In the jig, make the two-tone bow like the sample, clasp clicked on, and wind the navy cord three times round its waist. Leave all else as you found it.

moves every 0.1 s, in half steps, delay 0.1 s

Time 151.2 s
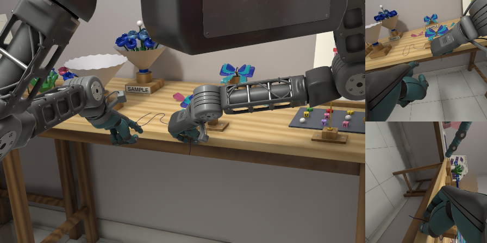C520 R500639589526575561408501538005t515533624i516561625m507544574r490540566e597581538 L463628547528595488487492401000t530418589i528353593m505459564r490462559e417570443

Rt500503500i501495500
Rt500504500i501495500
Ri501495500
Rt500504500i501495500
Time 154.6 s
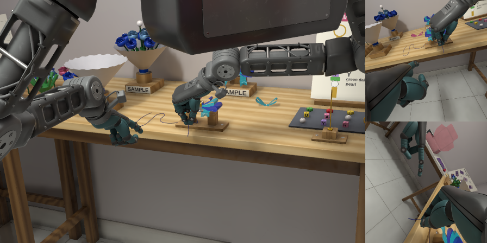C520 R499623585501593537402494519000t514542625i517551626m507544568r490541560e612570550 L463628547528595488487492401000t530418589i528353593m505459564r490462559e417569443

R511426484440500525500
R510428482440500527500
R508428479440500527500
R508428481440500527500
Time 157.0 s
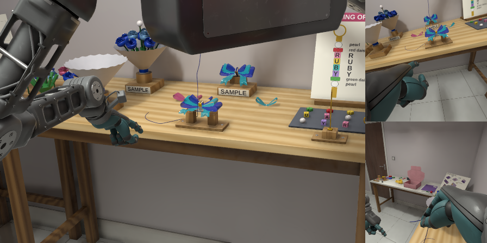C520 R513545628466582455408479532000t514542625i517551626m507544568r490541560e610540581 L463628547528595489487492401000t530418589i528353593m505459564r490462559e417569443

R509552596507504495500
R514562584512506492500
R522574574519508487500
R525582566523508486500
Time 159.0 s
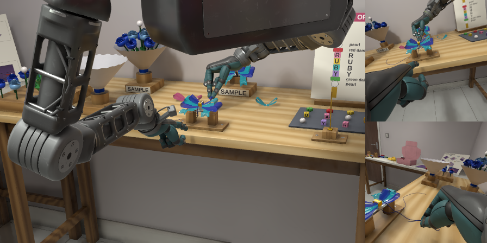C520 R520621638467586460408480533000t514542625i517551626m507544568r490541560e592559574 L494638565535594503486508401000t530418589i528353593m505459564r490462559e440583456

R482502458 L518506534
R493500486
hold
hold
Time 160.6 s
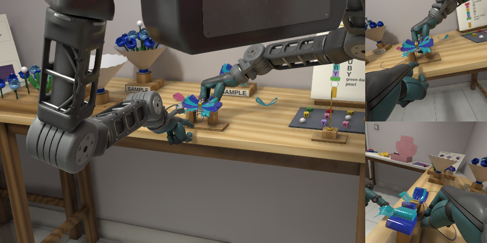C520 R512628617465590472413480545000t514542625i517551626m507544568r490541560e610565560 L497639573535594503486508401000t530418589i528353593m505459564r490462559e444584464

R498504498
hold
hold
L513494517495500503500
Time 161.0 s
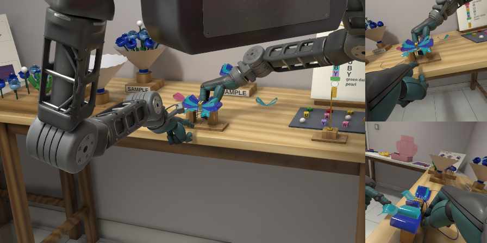C520 R512629615465590472413480545000t514542625i517551626m507544568r490541560e610565559 L497639573535594503486508401000t530418589i528353593m505459564r490462559e444584464

L524488531491500504500
L528488542493500503500
L522496541
L516500540
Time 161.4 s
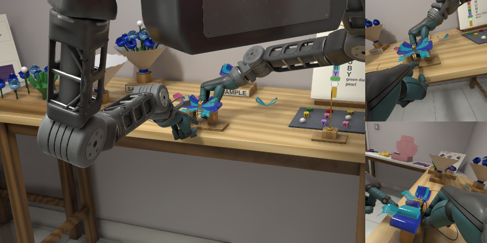C520 R512629616465590472413480545000t514542625i517551626m507544568r490541560e610565559 L501638578533594499486504401000t530418589i528353593m505459564r490462559e448584471

L515500538
L511498525
hold
hold
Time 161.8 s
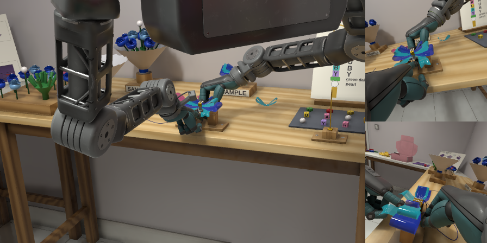C520 R512629616465590472413480545000t514542625i517551626m507544568r490541560e610565559 L505638585533594499486503401000t530418589i528353593m505459564r490462559e452583478

hold
hold
L502508502
L504516501
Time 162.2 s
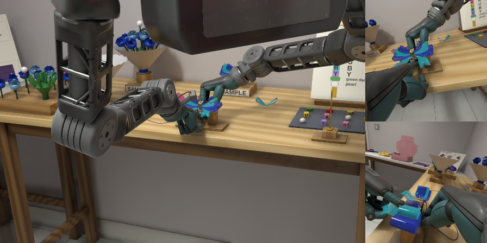C520 R512629615465590472413480545000t514542625i517551626m507544568r490541560e610565559 L505638585533595499486503401000t530418589i528353593m505459564r490462559e452583478

L504516501
L502514500
hold
hold
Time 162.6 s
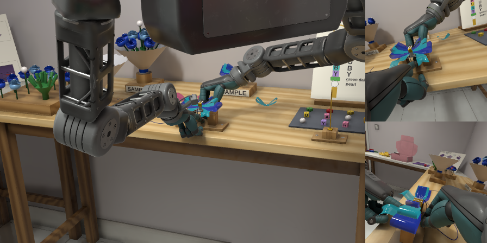C520 R512629615465590472413480545000t514542625i517551626m507544568r490541560e610565559 L505640586533594499486504401000t530418589i529353592m505460564r490462559e452583479

Li499501502
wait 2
Rt501504499i501497499m500500502r500500501
Rt501497499i500504500m500499504r500499504
Rt501492499i499509500m500500506r500499505 Li499502502
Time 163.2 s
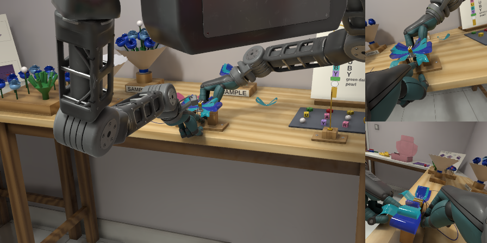C520 R512629615465590472413480545000t514542626i517551626m507544568r490541560e610565559 L505640586533595500486505401000t530418589i529353592m505460564r490462559e453583478

Rt500491499i498511500
Rt500493499i498510499r500500502
Rt500497500i499504500
Ri500501500
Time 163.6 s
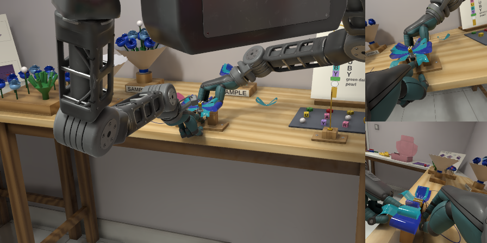C520 R512629615465590472413480545004t515533624i516560625m507544574r490540565e610565559 L505640586533595500486505401000t530418589i529353592m505460564r490462559e453583478

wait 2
R502498500 L498506498
R505492507 L494506489
R507484514 L488506477
R514472523 L484504470
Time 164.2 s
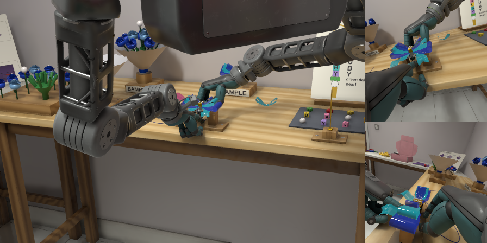C520 R513629616465590472413480545005t515532625i516561625m507544574r490540566e611565559 L505641585533595500486505401000t530418589i529353592m505459564r490462559e452584478

R521460529502498498500 L482504468
R521446527514494493500 L487506473
R519436518525488487500 L490508480
R513426507537482479500 L493512484
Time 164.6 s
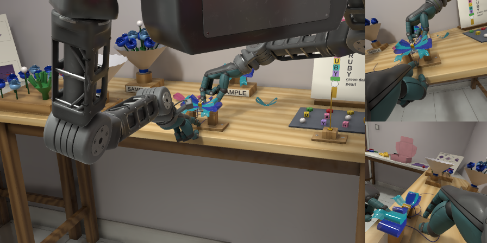C520 R516620622468591475412480543005t515532625i516561625m507544574r490540566e613561562 L502641580533594500486505401000t530418589i529353591m505459564r490462559e449584472

R505422493546478477500 L495516485i499502502
R495430466536482481500 L492514478
R486444438521490488500 L487510471
R478452416509496494500 L484504466i499501502
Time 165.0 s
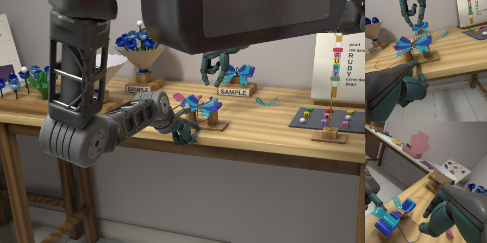C520 R518605621484599499405485525005t515532625i516561625m507544574r490540566e622551565 L500643576533594500486505401000t530418589i529353591m505459564r490462559e448584469

R475460411 L484500466
R483476442 L490488478502500498500
R494492480 L496478489507500495500
L498482500507500495500
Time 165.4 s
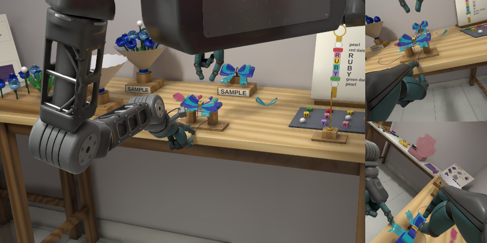C520 R514597605487599504404486523005t515532625i516561625m507544574r490540566e626548563 L498642570533594500486505401000t530418589i528353592m505459564r490462559e445584463

R500500502 L500492502
hold
hold
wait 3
L500500502
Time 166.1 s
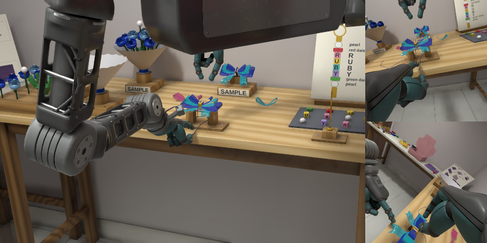C520 R514596605487599503404486523005t515532625i516561625m507544574r490540566e626548563 L498640570535594503486508401000t530418589i528354593m505459564r490462559e444584461

hold
hold
hold
L513492519495500503500
L525484538493500505500
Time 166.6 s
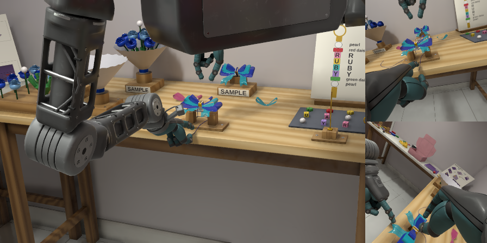C520 R514597605487599503404486523005t515532625i516561625m507544574r490540566e626548563 L498640570535594502486508401000t530418589i528354593m505459564r490462559e444584462

L529484549493500503500
L523494546
L520498543
L518500540
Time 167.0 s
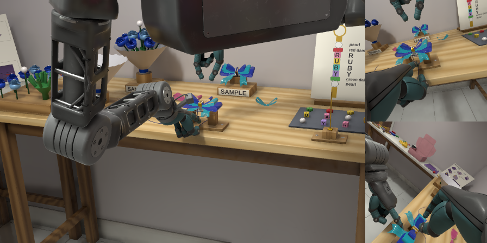C520 R514597605487599503404486523005t515532625i516561625m507544574r490540566e626548563 L503637580533594499486503401000t530418589i528354593m505459564r490462559e449584472

L511500525
L504500509
hold
hold
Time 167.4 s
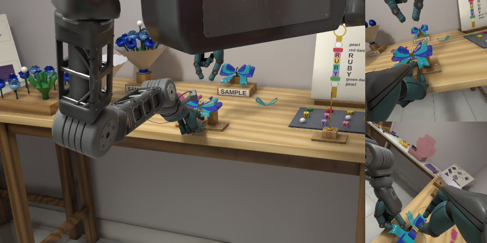C520 R514597605487599503404486523005t515532625i516561625m507544574r490540566e626548563 L505637585533594499486503401000t530418589i528354593m505459564r490462559e452584477

L500508500
L500516500
L498516498
L495512495
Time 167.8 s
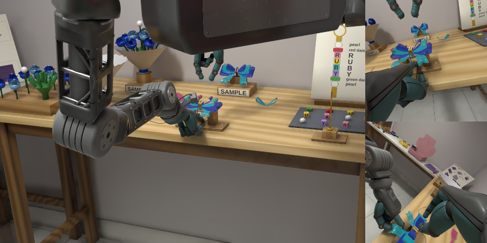C520 R514597605487599503404486523005t515532625i516561625m507544574r490540566e626548563 L505639584533594499486503401000t530418589i528354593m505459564r490462559e452584477

L491508484
L487506473e480502478
L486504469
L487506473
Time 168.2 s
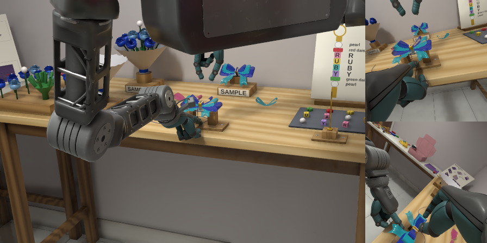C520 R514597605487599503404486523005t515532625i516561625m507544574r490540566e626548563 L503641581533594499486504401000t530418589i529352591m505459564r490462559e450584475

L491508482
L493512486498500502500
L491512482i499502503
L489510473
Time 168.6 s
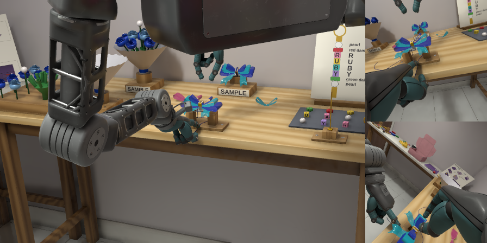C520 R514596605487599503404486523005t515532625i516561625m507544574r490540566e626548563 L501642577533594499486504401000t530418589i529352590m505459564r490462559e448584471

L486504469
L484502468
L490502478
hold
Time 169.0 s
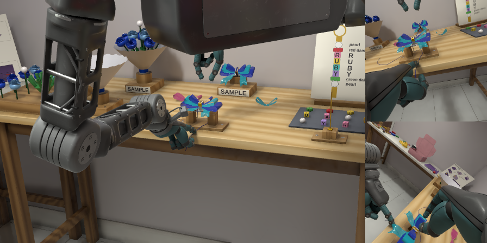C520 R514596605487599503404486523005t515532625i516561625m507544574r490540566e626548563 L499643571533595499486503401000t530418589i529352591m505459564r490462559e445584465

hold
hold
hold
hold
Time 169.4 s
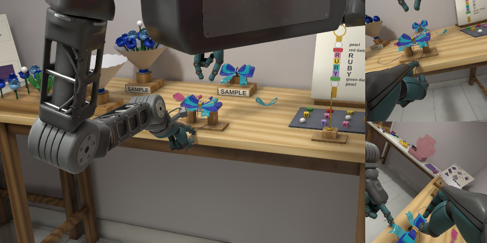C520 R514597605487599503404486523005t515532625i516561625m507544574r490540566e626548563 L498643570533595499486504401000t530418589i529352591m505459564r490462559e445584464

hold
hold
hold
Rt500496500i500504500 L497486495
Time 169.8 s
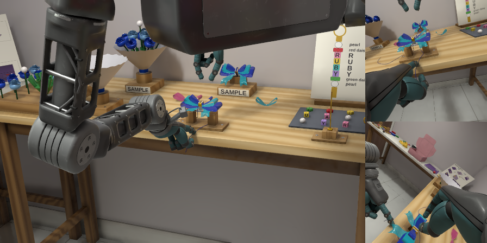C520 R514597605487599503404486523005t515532625i516561625m507544574r490540566e626548563 L498643570533595499486504401000t530418589i529352591m505459564r490462559e445584464

L493470486
Ri499504500 L473466464
L451468441i499501501
L432472433498500502500
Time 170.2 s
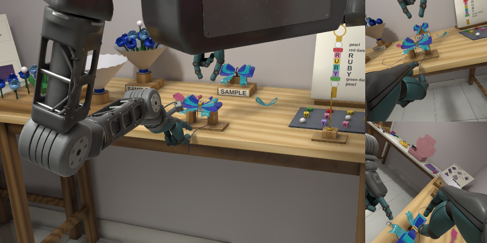C520 R514596605487599503404486523011t515529625i515565625m507544574r490540566e626548563 L494637565532595499486503401000t530418589i529354593m505459564r490462559e442584460

R495504493 L423474438493500503500
R477520473 L416474450491500502500
R455538448 L413474458489500504500
R442548431 L406476459489500506500
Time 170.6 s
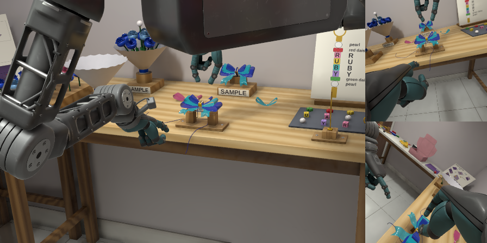C520 R511599601487599503404486523011t515528625i515565625m507544574r490540566e625550563 L478632552531595495487499401000t530418589i528354594m505459564r490462559e428578447

R444550434502500500500 L414478462489502506500
R456554446509500498500 L447486477
R469558461518500493500
R484564476527500487500 L502502500498500500500
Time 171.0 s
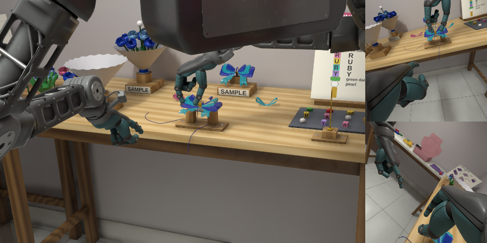C520 R500611589488599507404487523012t515528625i515565625m507544574r490540566e617561558 L463628546528595489486492401000t530418589i528354594m505459564r490462559e417569442

R492570488534500484500 L502502500
R493572495538500485500
R495568495536500485500
R499542496522500490500
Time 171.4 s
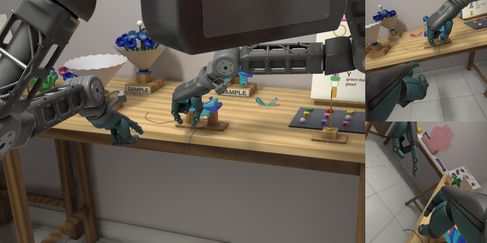C520 R498626587499595531402492520012t515528625i515565625m507544574r490540566e611570551 L463628546528595488486491401000t530418589i528354594m505459564r490462559e417569442

hold
R501500504
hold
hold
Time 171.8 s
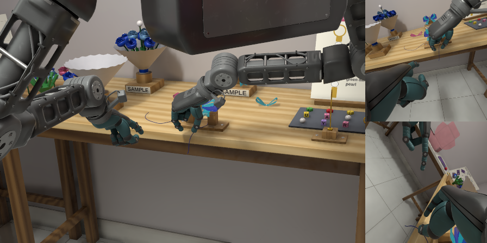C520 R499629587501593537402494519012t515528625i515565625m507544574r490540566e609573547 L463628546528595488486491401000t530418589i528354594m505459564r490462559e417569442

hold
hold
hold
R496520497518512489500
R493538495537524479500e448548436
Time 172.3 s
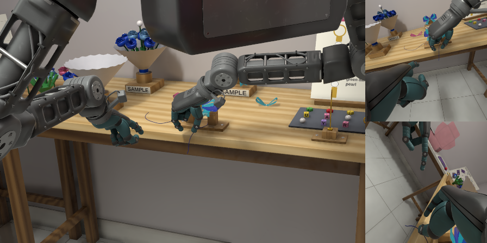C520 R499629588502592539402494520012t515528625i515565625m507544574r490540566e609573547 L463628546528595488486491401000t530418589i528354594m505459564r490462559e417569442

R490544490541530478500e436548432
R495538497539526479500
R502526511525516487500
R507516516
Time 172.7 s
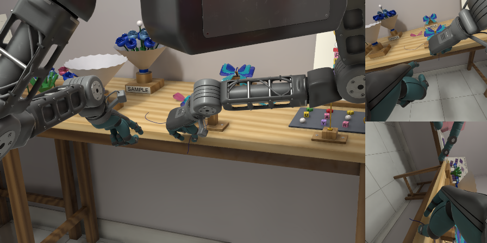C520 R498637587525576560407501537012t515528625i515565625m507544574r490540566e598582535 L463628546528595488486491401000t530418589i528354594m505459564r490462559e417569442

R507508514
R503502507
hold
hold
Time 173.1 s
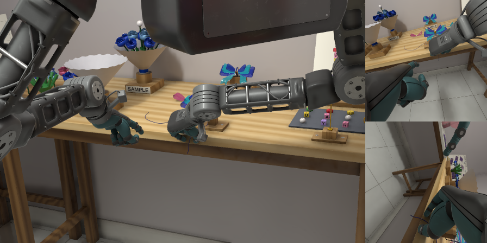C520 R499638590526575561408501539012t515528625i515565625m507544574r490540566e596582534 L463628546528595488486491401000t530418589i528354594m505459564r490462559e417569442

hold
hold
hold
R498500498
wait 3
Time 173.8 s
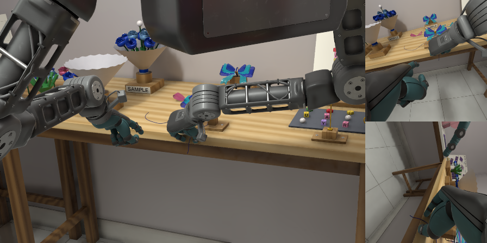C520 R499638590526575561408501539011t515528625i515565625m507544574r490540566e596583534 L463628546528595488486491401000t530418589i528354594m505459564r490462559e417569442

Rt500507500i501495500
hold
hold
Rt500506500i500495500
Rt500505500i500496500
